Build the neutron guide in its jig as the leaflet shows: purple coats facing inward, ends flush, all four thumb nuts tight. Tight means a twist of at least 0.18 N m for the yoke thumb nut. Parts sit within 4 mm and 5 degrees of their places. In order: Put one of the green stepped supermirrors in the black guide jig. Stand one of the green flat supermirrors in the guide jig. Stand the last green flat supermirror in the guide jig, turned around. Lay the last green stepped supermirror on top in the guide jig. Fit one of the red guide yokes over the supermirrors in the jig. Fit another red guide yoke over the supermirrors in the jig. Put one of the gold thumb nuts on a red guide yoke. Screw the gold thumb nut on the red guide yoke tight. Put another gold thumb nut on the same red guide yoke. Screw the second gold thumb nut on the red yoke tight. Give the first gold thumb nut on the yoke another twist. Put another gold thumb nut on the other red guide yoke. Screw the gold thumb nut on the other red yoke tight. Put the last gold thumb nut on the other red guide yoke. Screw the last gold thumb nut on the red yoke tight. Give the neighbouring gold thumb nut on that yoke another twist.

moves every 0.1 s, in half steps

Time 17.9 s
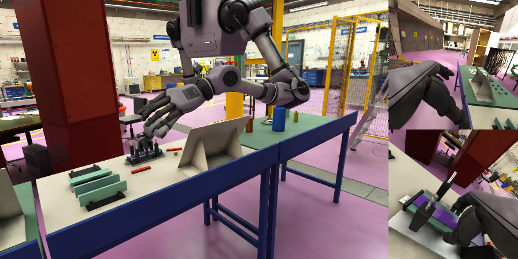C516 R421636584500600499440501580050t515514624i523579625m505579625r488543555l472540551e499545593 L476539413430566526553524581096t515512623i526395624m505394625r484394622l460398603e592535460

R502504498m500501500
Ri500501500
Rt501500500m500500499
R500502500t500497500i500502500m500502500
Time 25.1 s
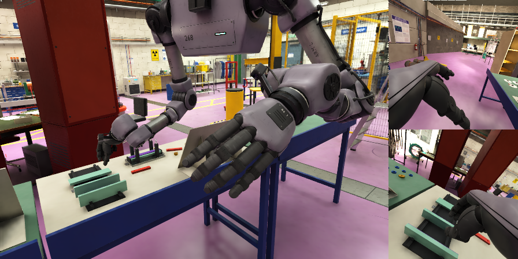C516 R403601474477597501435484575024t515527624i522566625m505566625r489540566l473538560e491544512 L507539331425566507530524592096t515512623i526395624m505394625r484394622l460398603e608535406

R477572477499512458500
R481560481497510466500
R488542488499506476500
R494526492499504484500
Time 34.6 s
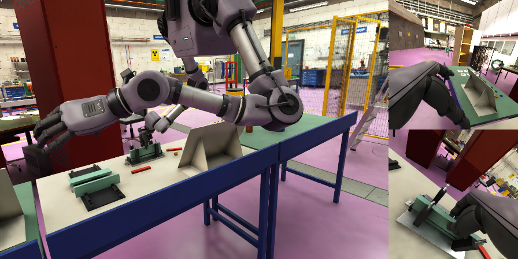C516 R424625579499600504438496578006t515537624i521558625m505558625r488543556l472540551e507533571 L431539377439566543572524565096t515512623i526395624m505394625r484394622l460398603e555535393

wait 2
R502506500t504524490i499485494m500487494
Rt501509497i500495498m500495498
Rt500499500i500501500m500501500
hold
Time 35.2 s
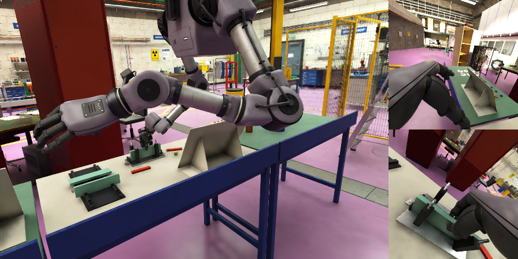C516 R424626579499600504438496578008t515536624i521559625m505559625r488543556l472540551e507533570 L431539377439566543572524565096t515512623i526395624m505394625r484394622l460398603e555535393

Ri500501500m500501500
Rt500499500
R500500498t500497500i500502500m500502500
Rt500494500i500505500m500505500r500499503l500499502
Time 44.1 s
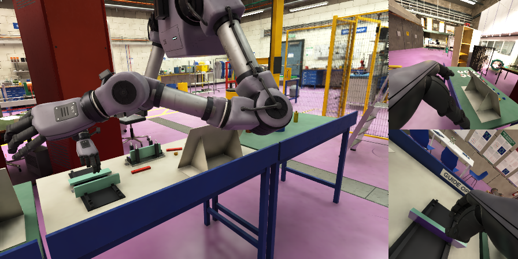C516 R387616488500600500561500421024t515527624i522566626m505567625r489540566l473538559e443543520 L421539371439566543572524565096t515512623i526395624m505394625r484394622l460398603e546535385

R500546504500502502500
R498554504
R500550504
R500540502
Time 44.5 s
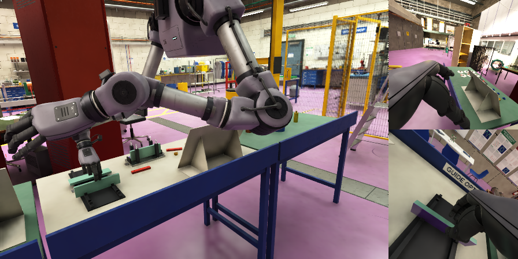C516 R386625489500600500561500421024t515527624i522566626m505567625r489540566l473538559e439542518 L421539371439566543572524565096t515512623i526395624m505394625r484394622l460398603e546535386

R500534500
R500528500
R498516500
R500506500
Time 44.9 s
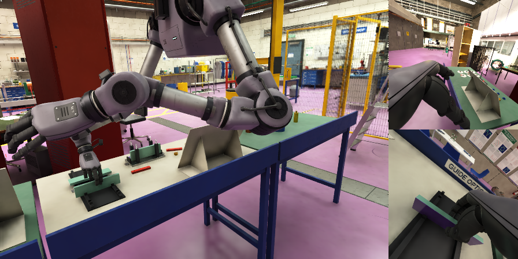C516 R386630489500600500561500421024t515527624i522566626m505567625r489540566l473538559e436540516 L421539371439566543572524565096t515512623i526395624m505394625r484394622l460398603e546535386

hold
Rt500501500i500498500m500499500
Rt500505500i499494500m500495500
hold
Rt500504500i499494500m500495500
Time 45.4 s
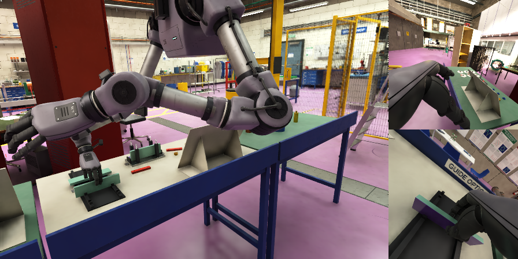C516 R387630489500600500561500421016t515531624i522562626m505563625r489540566l473538559e436540516 L421539371439566543572524565096t515512623i526395624m505394625r484394622l460398603e546535385

Rt500503500i499494499m500495500
Rt500503500m500495500
Rt500504501i500500499m500495500
Rt500499500i500501500m500495500
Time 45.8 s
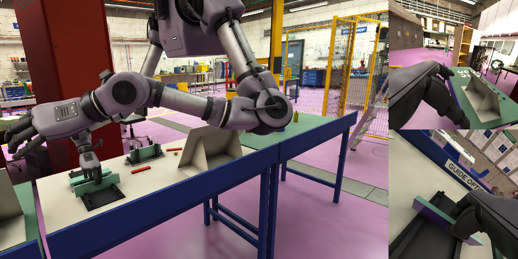C516 R387630489500600500561500421010t515533625i521558625m505558626r489540566l473538559e436540516 L421539371439566543572524565096t515512623i526395624m505394625r484394622l460398603e546535385

Rt501511496i499494498m500495497r500500499
Rt503524489i499487495m500489493r500500497l500500498
Rt505536482i499482492m500484490
Rt505533484r500500497l500500497
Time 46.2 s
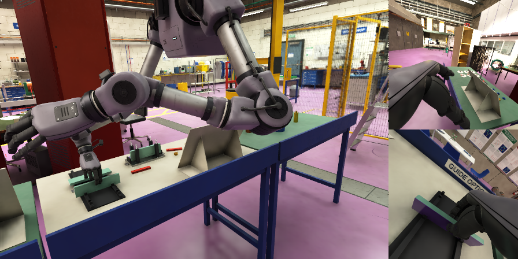C516 R387631489500600500561500421006t515536623i521557625m505557625r489540563l473538558e436540516 L421539371439566543572524565096t515512623i526395624m505394625r484394622l460398603e546535385

Rm500483491r500500497
Rl500500498
Rr500500497l500500498
R498496500
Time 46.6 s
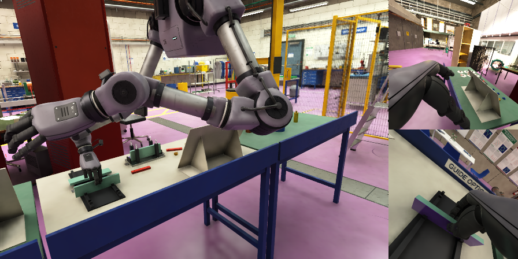C516 R387630489500600500561500421006t515536623i521557625m505557625r489540560l473538555e436540516 L421539371439566543572524565096t515512623i526395624m505394625r484394622l460398603e546535385

R500482500i499482492r500501497l500501498
R500462504500504500500
R505448516500514500500
R509440532500528500500r500501499l500501498
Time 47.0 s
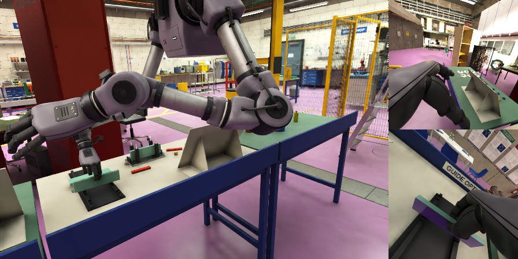C516 R387624490499600500558500418006t515536623i521557625m505557625r488541557l473539553e441543520 L421539371439566543572524565096t515512623i526395624m505394625r484394622l460398603e546535385

R516450549500542500500
R518466557500550500500
R520476561498556500500
R518476563498556500500
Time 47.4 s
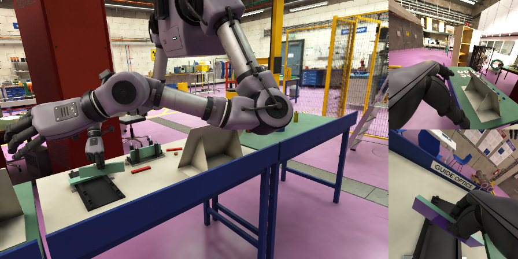C516 R390616501499600501527501404006t515536623i521557625m505556625r488542556l472540551e456545539 L421539371439566544573524565096t515512623i526395624m505394625r484394622l460398603e546535385

R518476563498556500500
R518476561498556500500
R520478563498556500500
R520478563500556500500
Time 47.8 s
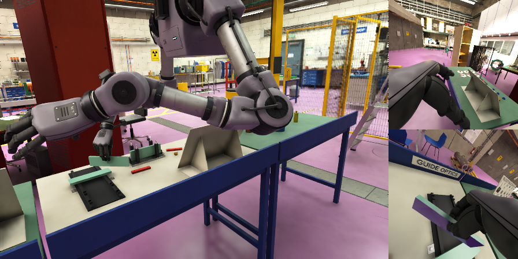C516 R394611514499600500488500401006t515536623i521557625m505556625r488542556l472540551e469540559 L421539371439566544573524565096t515512623i526395624m505394625r484394622l460398603e546535385

R520478563500556500500
R520480561500556500500
R520482563500556502500
R518484563500556502500
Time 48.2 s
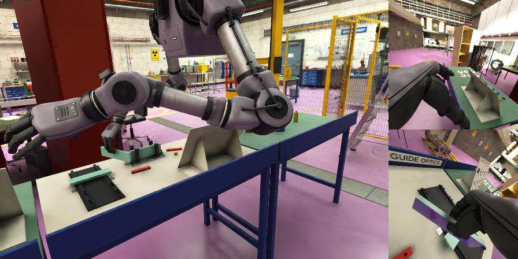C516 R398607526500600500450500413006t515536623i521557625m505556625r488542556l472540551e480531574 L421539371439566544572524565096t515512623i526395624m505394625r484394622l460398603e546535385

R520484563500556502500
R518486561500556500500
R520486563500558500500
R518488563500558502500
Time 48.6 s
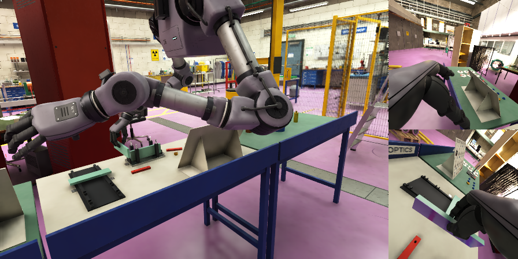C516 R402604539500600500420500440006t515536623i521557625m505556625r488542556l472540551e489522583 L421539371439566544572524565096t515512623i526395624m505394625r484394622l460398603e546535385

R520490563500556502500
R518492563502556502500
R518494563502556500500
R518496563502556502500
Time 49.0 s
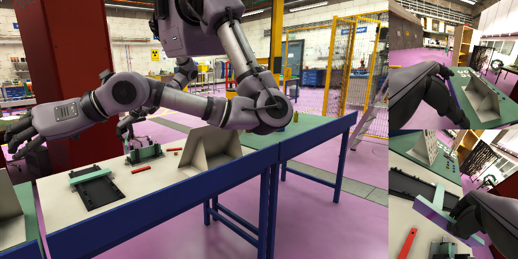C516 R406602551499600500403499476006t515536623i521557625m505556625r488542556l472540551e496515587 L421539371439566544572524565096t515512623i526395624m505394625r484394622l460398603e546535385

R520498565502558502500
R520498565500558502500
R518498563500558500500
R518498565502556500500
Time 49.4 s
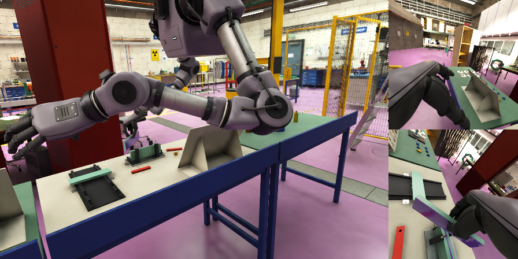C516 R410601564499600500401499516006t515536623i521557625m505556625r488542556l472540551e498510590 L421539371439566544572524565096t515512623i526395624m505394625r484394622l460398603e546535385

R520498565502558500500
R518498563500556500500
R518498563500558500500
R518498561502556500500
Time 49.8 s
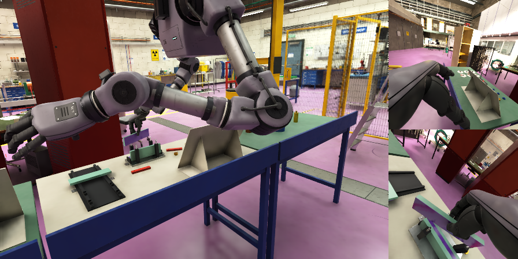C516 R414601577499600500415499553006t515536623i521557625m505556625r488542556l472540551e497506592 L421539371439566543572524565096t515512623i526395624m505394625r484394622l460398603e546535385

R518498555502550500500
R514498546502542500500
R511498536502532500500
R505498522500522500500
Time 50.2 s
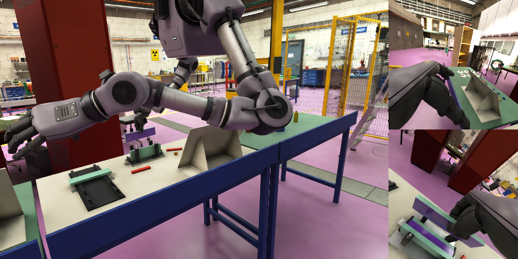C516 R417601587498600501435498576006t515536623i521557625m505556625r488542556l472540551e495505594 L421539371439566543572524565096t515512623i526395624m505394625r484394622l460398603e546535385

R504500512
hold
hold
hold
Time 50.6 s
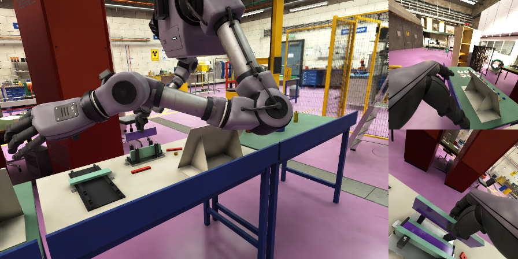C516 R418601588498600501439498579006t515536623i521557625m505556625r488542556l472540551e495505594 L421539371439566543572524565096t515512623i526395624m505394625r484394622l460398603e546535385

R498514502500498500500
R496530504500496500500
R498542504498496502500
R498542502
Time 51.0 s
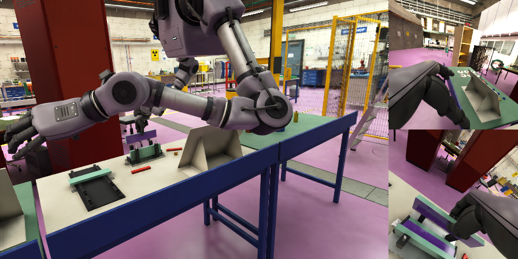C516 R417606589498600501437498578006t515536623i521557625m505556625r488542556l472540551e497510590 L421539371439566543572524565096t515512623i526395624m505394625r484394622l460398603e546535385

R500538502500500500500
R498532500
R500534500
R500542502
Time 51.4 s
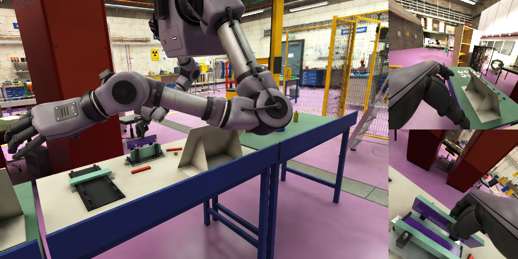C516 R417614589498600500437499578006t515536623i521557625m505556625r488542556l472540551e498517584 L421539371439566543572524565096t515512623i526395624m505394625r484394622l460398603e546535386

R500544500t504531485i498481492r500501499l500501499
R498538502
R500530502
R500524502
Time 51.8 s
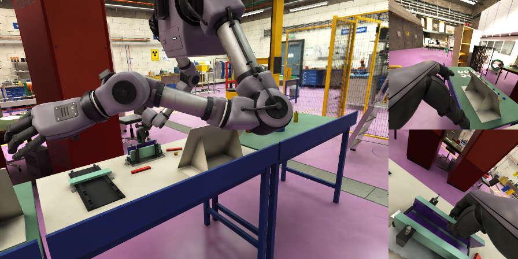C516 R418623589498600500437499578006t515535624i521556625m505556625r488543556l472541551e497524578 L421539371439566543572524565096t515512623i526395624m505394625r484394622l460398603e546535386

R498520502
R498518502
R498510502
hold
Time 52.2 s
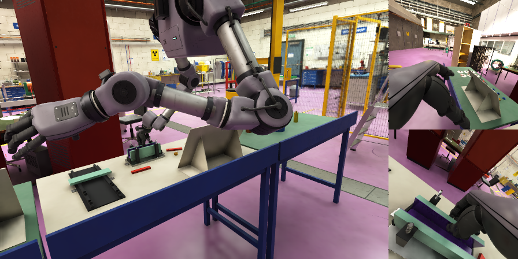C516 R417626589498600500437498578006t515535624i521556625m505555625r488543556l472541550e496526575 L421539371439566543572524565096t515512623i526395624m505394625r484394622l460398603e546535385

hold
R500504502t502517494i499491496m500492496
Rt500499500i500499500m500499500
Ri500501500m500501500
hold
Rt500501500i500502500m500502500
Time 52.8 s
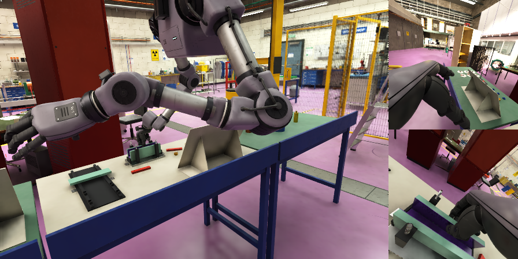C516 R417626589498600500437498578010t515532624i521557625m505556625r488543556l472541550e496526575 L421539371439566543572524565096t515512623i526395624m505394625r484394622l460398603e546535385

hold
Rt500497499i501505500m500505500
Rt500496499i501506500m500506500r500498505l500498504
Rt500496500r500499505l501497505
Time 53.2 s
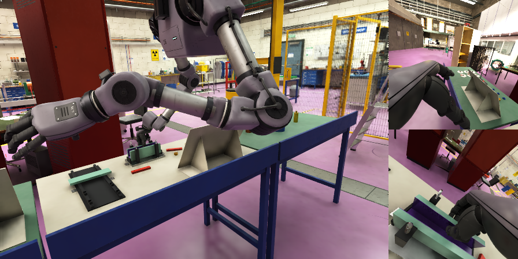C516 R417627589498600501437498578019t515529623i522562625m505562625r488542558l472539553e496526575 L421539371439566543572524565096t515512623i526395624m505394625r484394622l460398603e546535385

Rt500499500r500499505l501498506
R500490500t500501501r500499505l500499505
R500472500r500499505
R500444500r500499504l500500502
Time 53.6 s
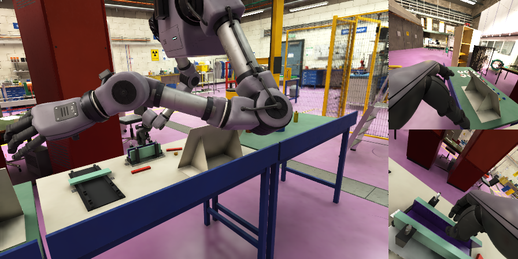C516 R417623589498600501437498578020t515529624i522564625m505563625r489541565l473538559e497525577 L421539371439566543572524565096t515512623i526395624m505394625r484394622l460398603e546535385

R498416500
R490412486504500508500t500497500i500504500m500505500
R477428461507500522500t500493500i501508500m500508500
R462454435513500538500t500490500i501510500m500510500
